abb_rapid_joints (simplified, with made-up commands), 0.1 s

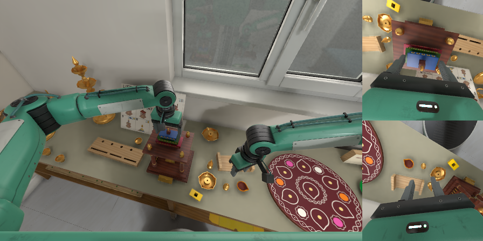R joints 98 54 -125 133 74 -65 60, 391 -231 204, -1 1 -100, -36 93 2, 44. L joints 79 27 -86 104 80 -90 62, 537 55 264, 0 -1 -100, 26 97 0, 90. Torso joints 744. Base. Head 0 47. Camera 135 -1 774, 68 0 -73, 0 -100 0
T_ROB_R: MoveAbsJ [98.5,53.6,-125.2,132.8,74.3,-65.3,59.5], v10, fine, tool0;
T_ROB_R: g_MoveTo 44.1;
T_ROB_L: MoveAbsJ [78.6,26.9,-86.5,104.1,79.5,-90.5,61.8], v10, fine, tool0;
T_ROB_L: g_MoveTo 90.5;
Set_torso [743.7];
Set_base [0.0,0.0,0.0];
Set_head [0.0,46.9];

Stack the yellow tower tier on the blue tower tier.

T_ROB_R: MoveAbsJ [91.6,52.4,-124.2,130.1,68.7,-64.0,60.6], v300, fine, tool0;
T_ROB_R: g_MoveTo 39.2;
T_ROB_L: MoveAbsJ [80.0,26.9,-86.1,104.4,81.0,-91.3,62.1], v60, fine, tool0;
Set_torso [741.8];
Set_head [-0.1,46.9];
